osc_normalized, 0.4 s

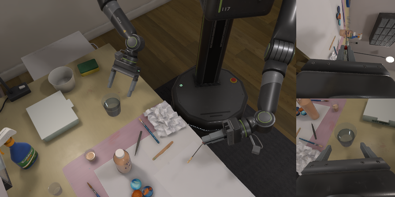R 358 -544 840, 60 -42 -68, -58 -82 0, 92. L 646 -235 867, 13 -97 -22, -1 -22 97, 9. Camera 1043 -421 1709, -58 0 -81, 8 100 -6

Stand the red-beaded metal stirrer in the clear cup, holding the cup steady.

[0.142, -0.120, -0.078, 0.000, 0.000, 0.000, -0.60, 0.000, 0.000, 0.000, 0.000, 0.000, 0.000, 0.89]
